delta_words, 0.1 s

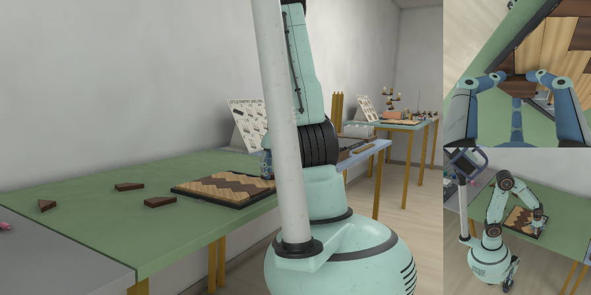R 181 292 1177, -1 100 4, -93 -2 37, 47, tips 0 -30 146, 25 12 145, -33 18 147. Base. Camera 1130, 0 17 99, 100 -2 0

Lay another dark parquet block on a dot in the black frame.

R down 2 tipaway 0 close 15t500505499i493501498m514491496 B500500500
